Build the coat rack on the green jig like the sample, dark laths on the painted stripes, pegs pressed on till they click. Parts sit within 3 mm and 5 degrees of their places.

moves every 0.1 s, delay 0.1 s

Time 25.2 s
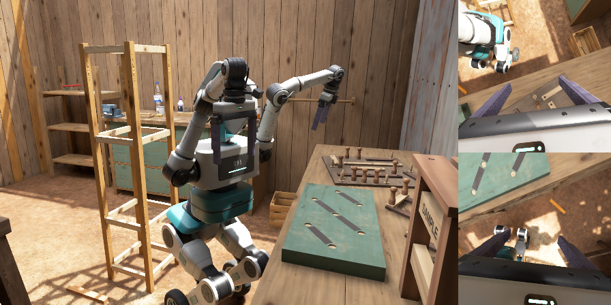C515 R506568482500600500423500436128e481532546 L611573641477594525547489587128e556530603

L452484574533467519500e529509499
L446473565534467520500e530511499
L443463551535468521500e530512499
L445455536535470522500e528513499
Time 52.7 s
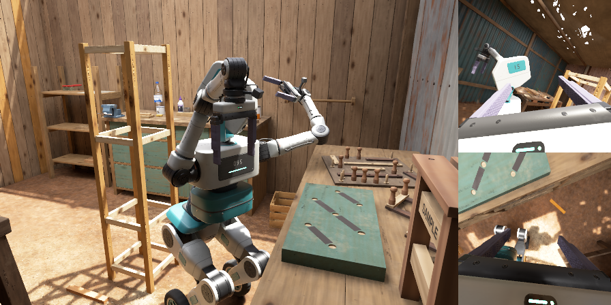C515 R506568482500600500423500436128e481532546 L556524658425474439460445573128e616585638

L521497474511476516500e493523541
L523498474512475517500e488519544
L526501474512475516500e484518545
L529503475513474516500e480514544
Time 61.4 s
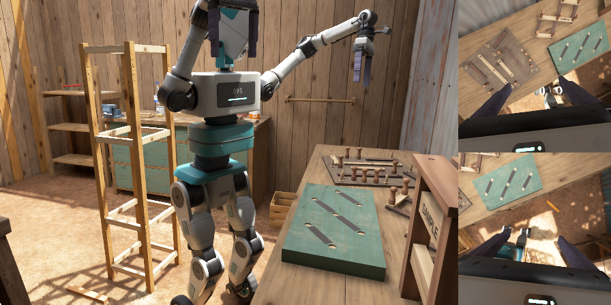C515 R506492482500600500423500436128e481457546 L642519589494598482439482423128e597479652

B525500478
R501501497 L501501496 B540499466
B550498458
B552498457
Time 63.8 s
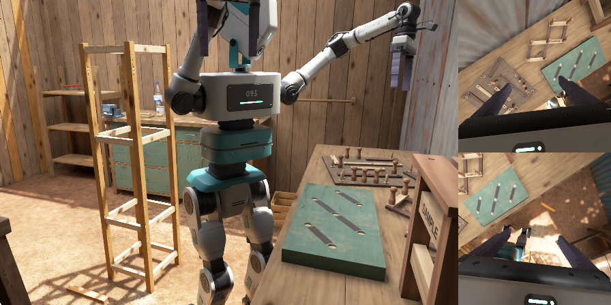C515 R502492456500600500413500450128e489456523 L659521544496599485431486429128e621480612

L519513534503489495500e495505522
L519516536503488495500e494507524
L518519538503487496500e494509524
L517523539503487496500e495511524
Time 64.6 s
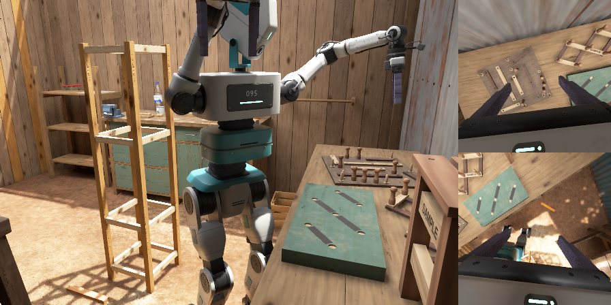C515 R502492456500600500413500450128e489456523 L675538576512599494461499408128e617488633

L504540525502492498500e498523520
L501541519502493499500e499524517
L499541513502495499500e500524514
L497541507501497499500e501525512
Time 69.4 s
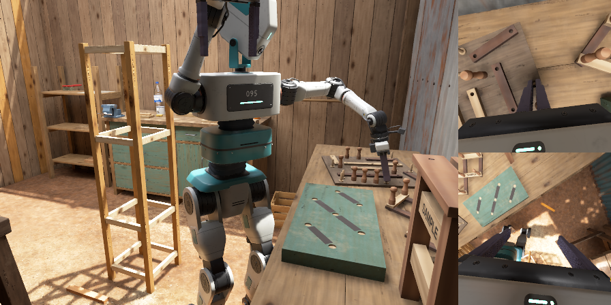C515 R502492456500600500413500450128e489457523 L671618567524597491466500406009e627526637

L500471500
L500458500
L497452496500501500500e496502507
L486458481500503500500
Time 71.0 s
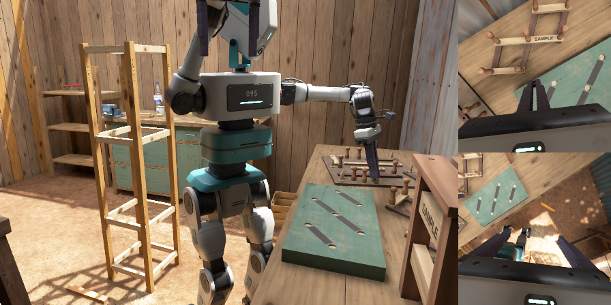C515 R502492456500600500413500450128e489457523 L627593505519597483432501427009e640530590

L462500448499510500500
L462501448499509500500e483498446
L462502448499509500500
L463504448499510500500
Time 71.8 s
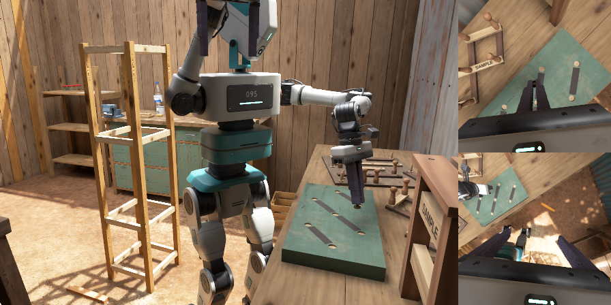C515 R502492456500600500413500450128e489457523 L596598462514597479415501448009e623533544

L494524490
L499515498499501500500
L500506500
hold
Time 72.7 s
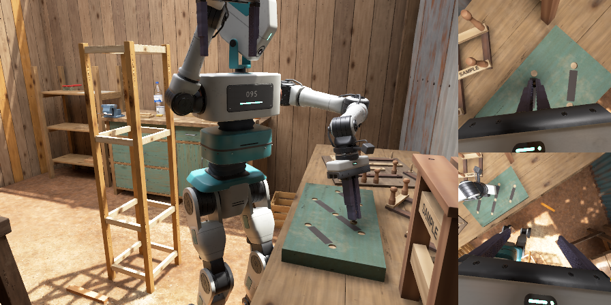C515 R502492456500600500413500450128e489457523 L593607457513597478413500450009e618537539

L508503484507500504500
L508505486507500503500
L505506492504500502500
L502506497
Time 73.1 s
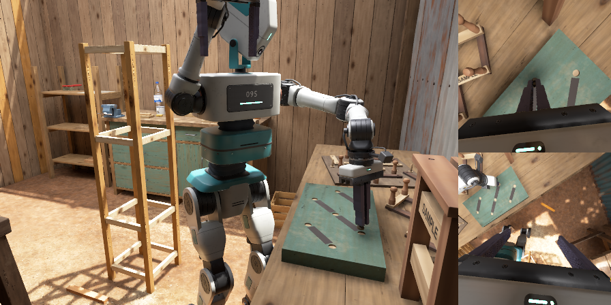C515 R502492456500600500413500450128e489457523 L596608451507599489413500450009e610537532

L501507499
L501507499
L501505498
L501503498498500499500
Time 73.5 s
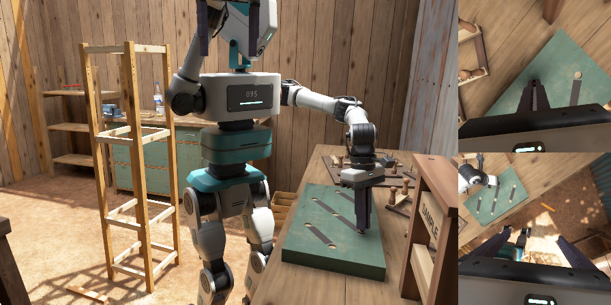C515 R502492456500600500413500450128e489457523 L597611451507599489413500450009e609539532

L501503500493500496500
L501504502489500494500
L500503502492500496500
hold
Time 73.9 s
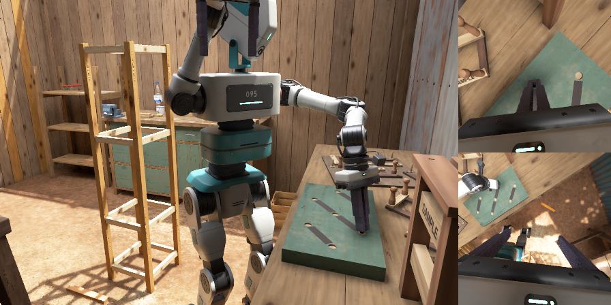C515 R502492456500600500413500450128e489457523 L597612451513597478413500450009e613540535

hold
hold
L501502500500500500517
hold
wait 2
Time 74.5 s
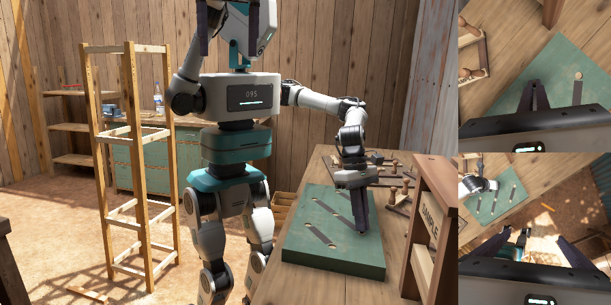C515 R502492456500600500413500450128e489457523 L597612451513596477413500450009e614540536

hold
hold
L499496500
L499484500
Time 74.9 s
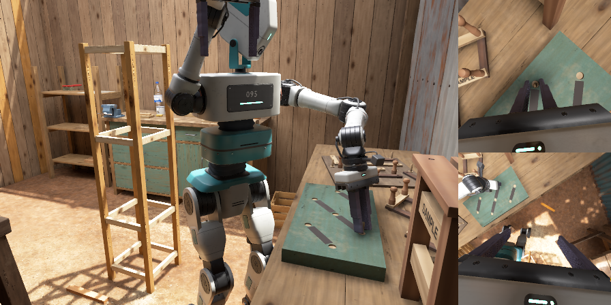C515 R502492456500600500413500450128e489457523 L597613451513597477413500450026e614540536

L501472502
L508466514500502500500
L516467528499506499500
L524477543498509499500
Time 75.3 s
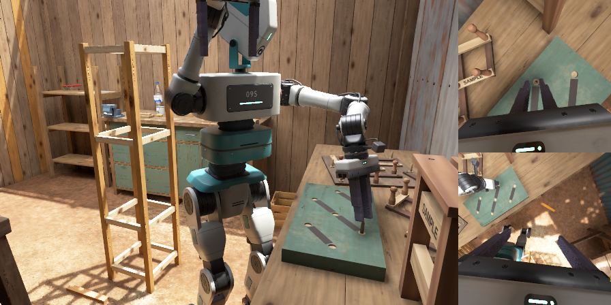C515 R502492456500600500413500450128e489457523 L597604452513596477413500451026e618535539

L528489553497511499500
L528497559497512499500
L526500561498512499500
L524501562498512499500e522497574
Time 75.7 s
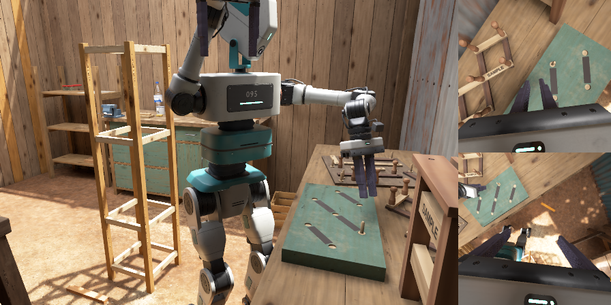C515 R502492456500600500413500450128e489457523 L609596474511595470406500465026e634533563

L523501562497512500500e514495578
L521501563497513500500
L518501564498513500500
L516500564498512500500
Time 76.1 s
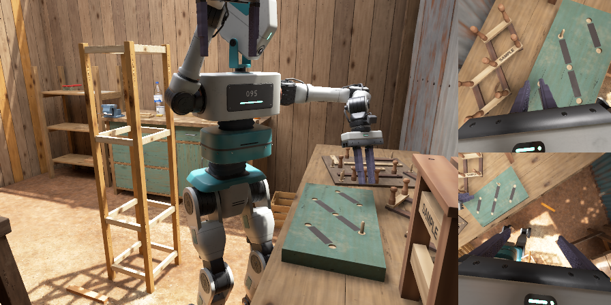C515 R502492456500600500413500450128e489457523 L619596501506593463401500483026e640531597

L514500564497512500500
L512501565497512500500
L510500565497512500500
L508500566497512500500e449487566
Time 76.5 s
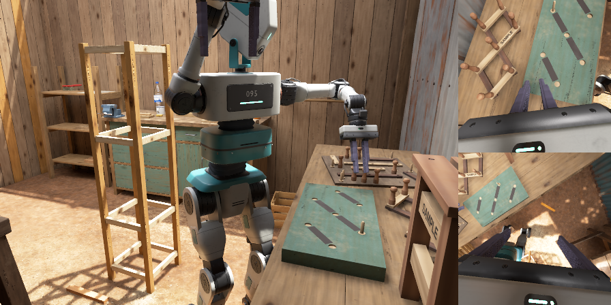C515 R502492456500600500413500450128e489457523 L625595529499591458400500501026e630527632

L507500566497513501500e445490557
L505500566497513501500e443494547
L503501565498512501500e445497538
L500505560498511501500e452501527
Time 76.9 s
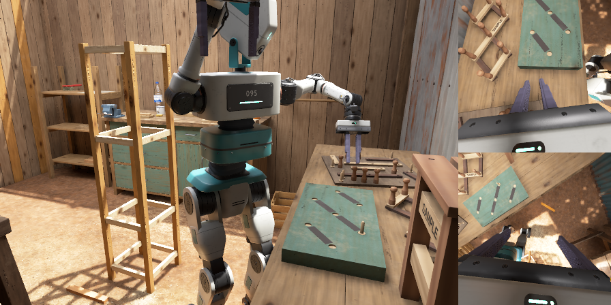C515 R502492456500600500413500450128e489457523 L627595558491588454402500520026e606522658

L499510552498510500500e463502517
L499516536499507500500e477504510
L499519521500504500500e493504502
L500514509
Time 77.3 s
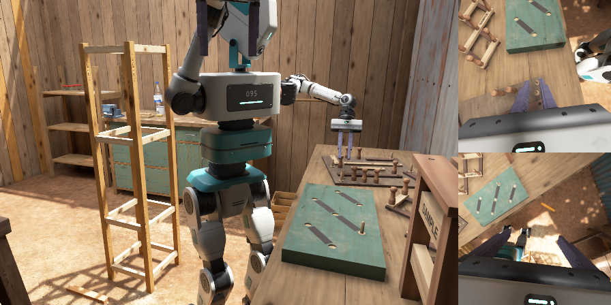C515 R502492456500600500413500450128e489457523 L627599580484586452405501532026e589523666

L501505503501501500500
L500501501
hold
L500502499
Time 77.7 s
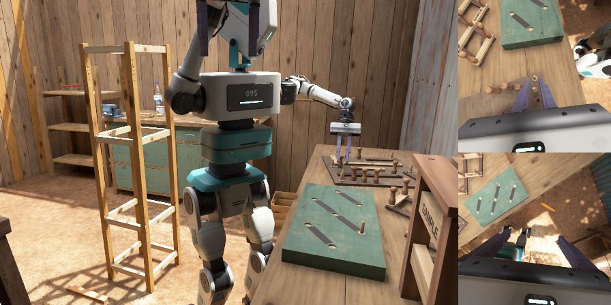C515 R502492456500600500413500450128e489456523 L627603582483586453406500534026e588524666

L498512493
L495524487
L494528484
L495527485
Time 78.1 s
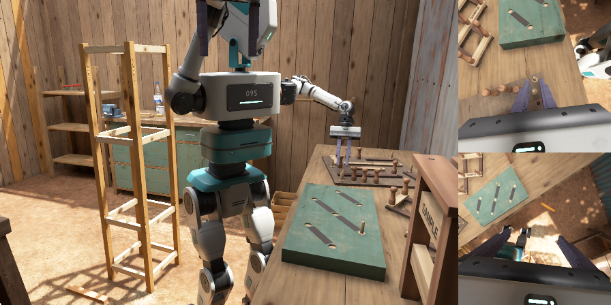C515 R502492456500600500413500450128e489456523 L626608579483587453406500534026e592524665

L496521489e514507493
L497515493
L499507496
hold
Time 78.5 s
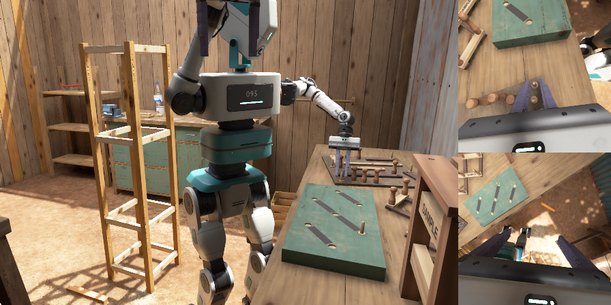C515 R502492456500600500413500450128e489457523 L624618574483587453406500534026e598526662

hold
L500500500500500500474
hold
hold
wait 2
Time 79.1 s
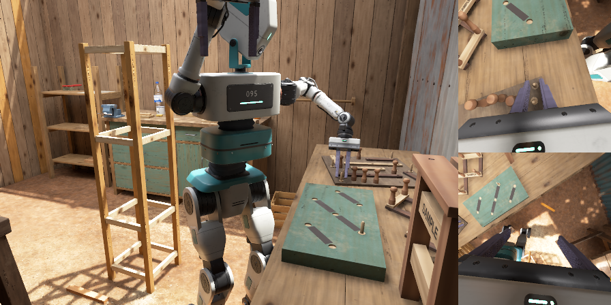C515 R502492456500600500413500450128e489457523 L624618574483587453406500534025e599526662

hold
hold
hold
L500486501
L500471500
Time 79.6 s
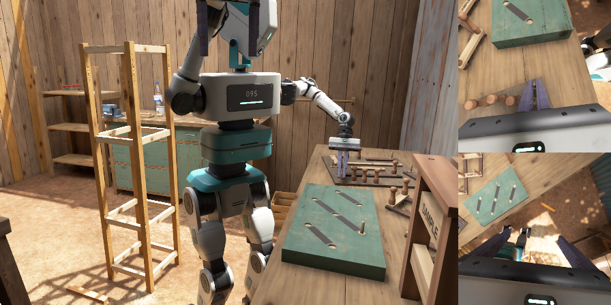C515 R502492456500600500413500450128e489457523 L624617574483587453406500534009e599526662

L499459500
L499454496e488496506
L497458477500499501500e506500498
L494468457e529501485
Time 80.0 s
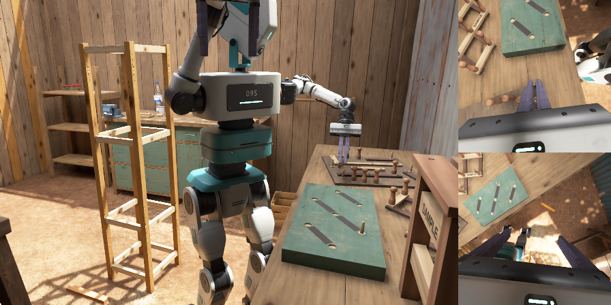C515 R502492456500600500413500450128e489456523 L624599572484587453406501534009e593524664

L491482444500499500500e544501474
L489493439499498500500e548502468
L488497437499497500500e551504458
L486499438499497500500
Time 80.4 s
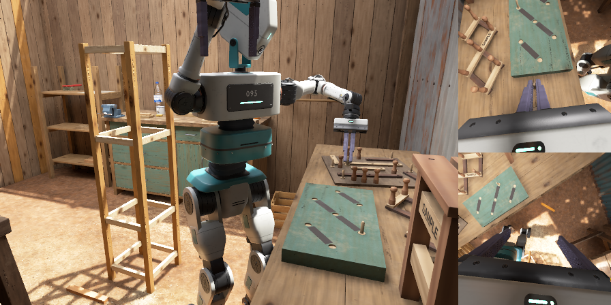C515 R502492456500600500413500450128e489457523 L620593548484587453405500532009e610524654

L485500438499497500500
L483500439
L482500440499498500500
L480500441499497500500
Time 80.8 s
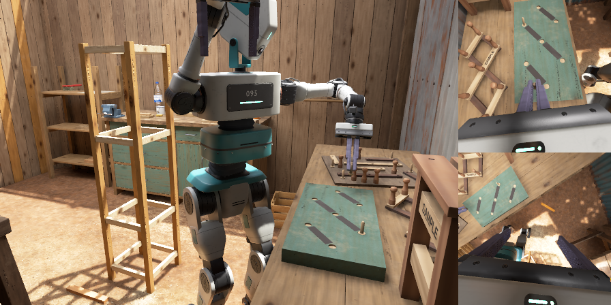C515 R502492456500600500413500450128e489456523 L613592521485587453404499529009e631527631

L479500441499497500500
L477500441500497499500e513506429
L476501442500497499500e506503430
L474500443e499502433
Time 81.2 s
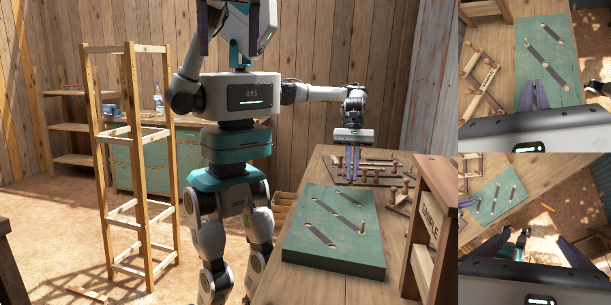C515 R502492456500600500413500450128e489457523 L603592495487587452403500525009e640531601

L473500444499498500500e492504435
L472500444499497500500e487504438
L470501445499497500500e481503439
L469503446e476502442
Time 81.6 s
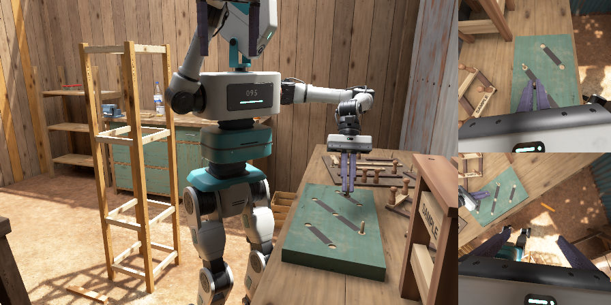C515 R502492456500600500413500450128e489456523 L591592471489587452402499522009e637532572

L469506448500498499500e471503445
L469510450499497499500e467505449
L472517458499497500500
L478522467
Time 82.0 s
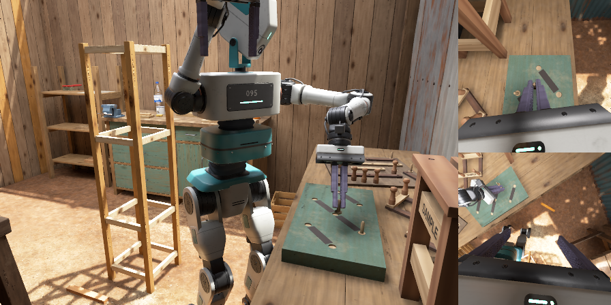C515 R502492456500600500413500450128e489456523 L578595451490587452402500519009e625533547

L488525480
L496525491
L501516497
hold
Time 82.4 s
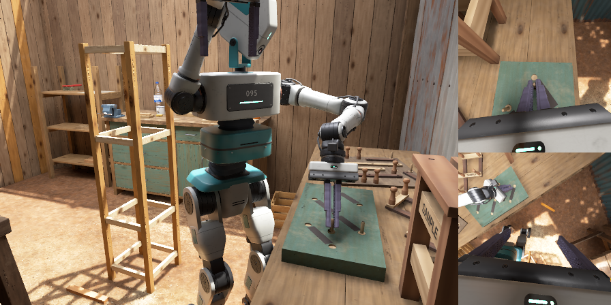C515 R502492456500600500413500450128e489456523 L571605441491587451402499518009e616539538

hold
hold
hold
L500501493504500499500
L498502485507500498500
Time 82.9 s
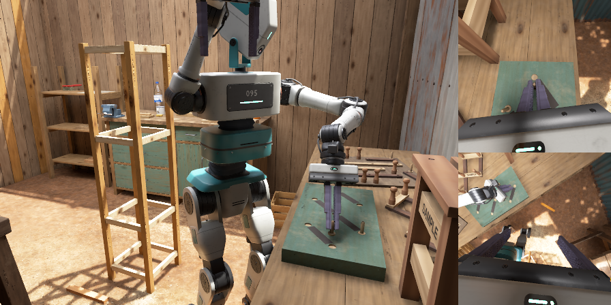C515 R502492456500600500413500450128e489456523 L571606441491587451402500518009e616540538

L496503482508500498500
L497505484508499498500
L499506491
L500506497
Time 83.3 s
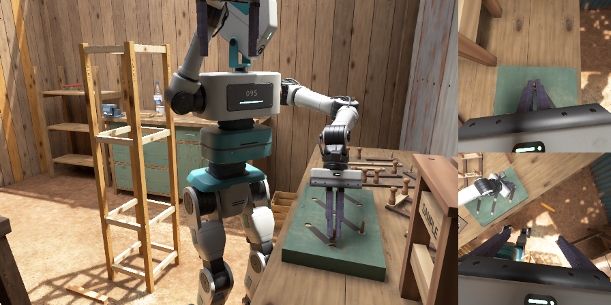C515 R502492456500600500413500450128e489456523 L570608433493592462401500517009e605538529

L500507499500500500500
L500508499
L499506498499501500500
L500502498497500500500
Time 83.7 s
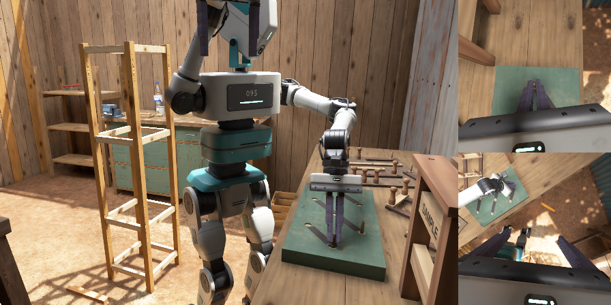C515 R502492456500600500413500450128e489456523 L570611433493592462402500517009e602540528

L501502499493500501500
L501503501489500502500
L501503502491500502500
hold
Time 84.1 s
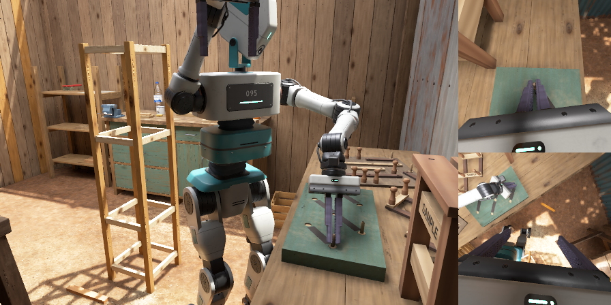C515 R502492456500600500413500450128e489456523 L570611433492587452402500517009e607542531

L501501500
hold
L501501500500500500517
hold
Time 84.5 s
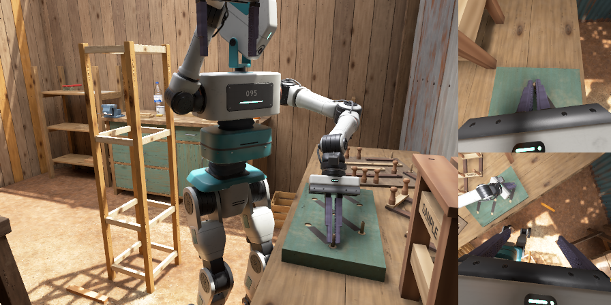C515 R502492456500600500413500450128e489456523 L570611433491586451402500518009e609542533

hold
hold
hold
hold
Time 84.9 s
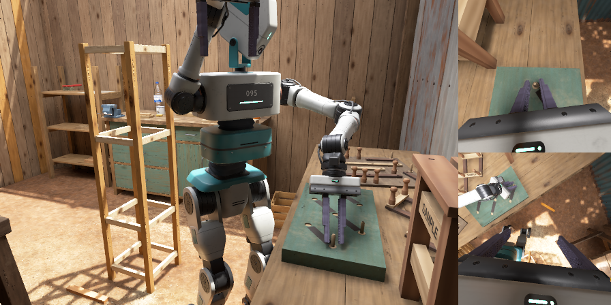C515 R502492456500600500413500450128e489456523 L570612433491587451402500517026e609542533

L499497500
L499486500
L501474501
L507466511
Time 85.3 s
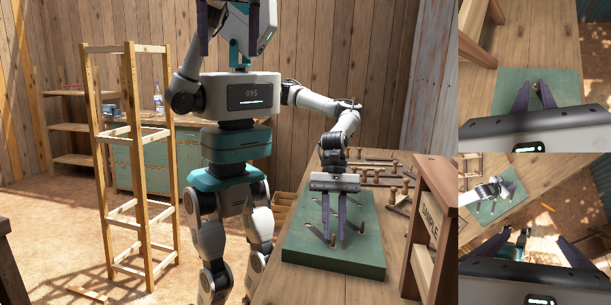C515 R502492456500600500413500450128e489456523 L570608433491586450402500518026e610541533

L514466523
L522477538501501500500
L528489549501502500500
L531496554500503500500e538494549
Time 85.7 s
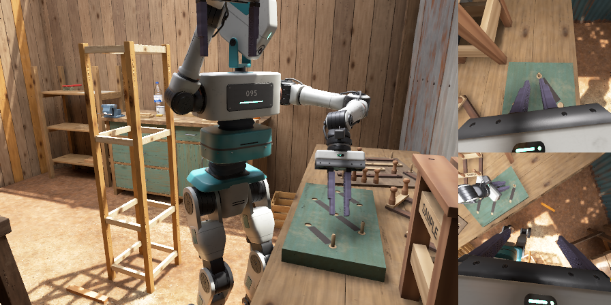C515 R502492456500600500413500450128e489456523 L577596446491587451402500518026e620535541

L531499555e534494553
L530500556501502500500
L529501557501502500500
L528502557501502501500
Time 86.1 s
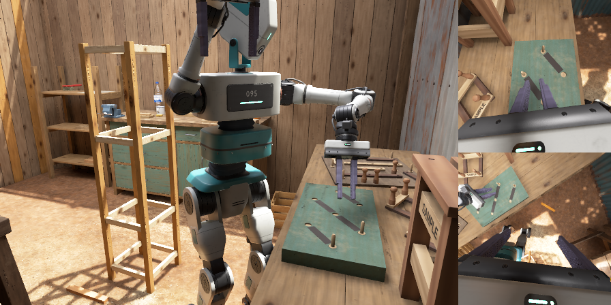C515 R502492456500600500413500450128e489457523 L590595469490586450402501521026e634533564

L527502558501502501500
L527501558501503500500
L526501558
L525501559501502500500
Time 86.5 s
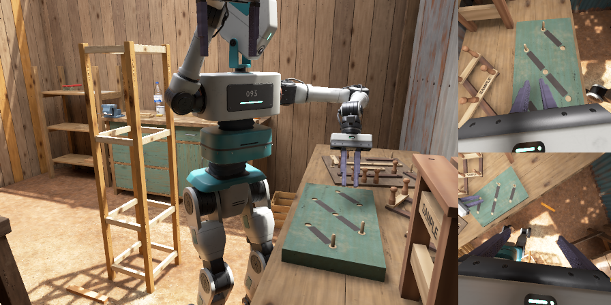C515 R502492456500600500413500450128e489457523 L601595491488586451403500524026e640532593

L524501559501502500500
L523501559501502500500
L522501559501502500500
L522501560501502500500
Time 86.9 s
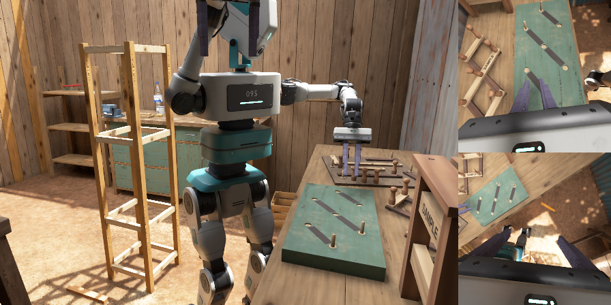C515 R502492456500600500413500450128e489457523 L612595520487586451404501527026e634529623

L521501560501502501500e461491559
L520501560500502501500e456494551
L519500559500503500500e454495545
L518500560e453495538
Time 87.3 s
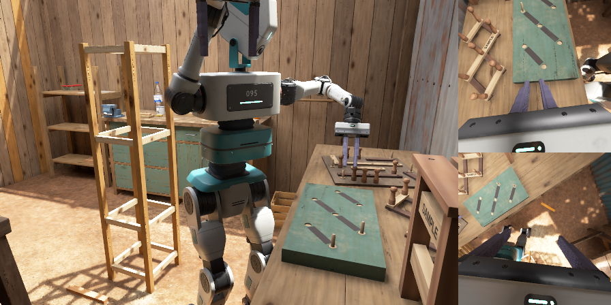C515 R502492456500600500413500450128e489456523 L621595546485586451404500529026e617525649

L517501561501502500500e455497530
L517501561501502500500e458499524
L516502560501502500500e463501518
L513506554501502500500e470501513
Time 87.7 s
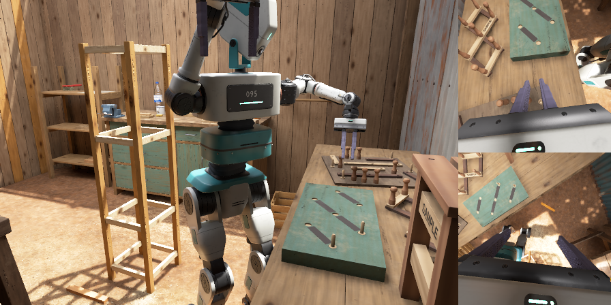C515 R502492456500600500413500450128e489457523 L628595573484586452405500532026e596523663

L511510546501502500500e479502508
L508516531
L504519517
L502513507
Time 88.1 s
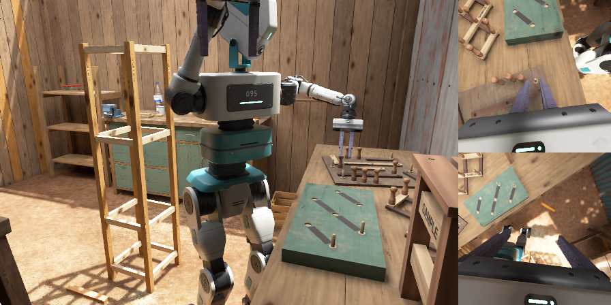C515 R502492456500600500413500450128e489457523 L632601590483586452406500534026e586524667

hold
hold
hold
L497512493
